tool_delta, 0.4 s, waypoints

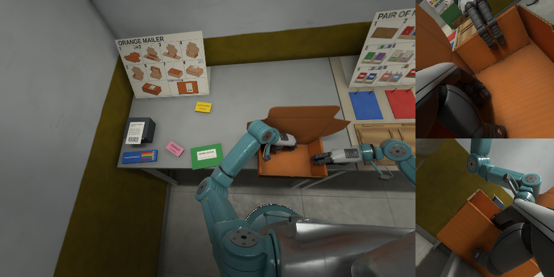R 337 793 197, -45 89 3, -89 -45 5, 16, tips 16 37 121, 22 68 126, 4 68 126. L 206 810 263, 4 100 -8, -98 2 -20, 52, tips 17 -13 124, 21 -79 125, 4 -79 125. Base. Camera 1648, -14 91 38, 99 15 0

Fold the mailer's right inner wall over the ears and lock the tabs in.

R498498496483500501485t503523489i498475490m500485494 L501506513498502499502t503503500i500500500m500502501 B500500500
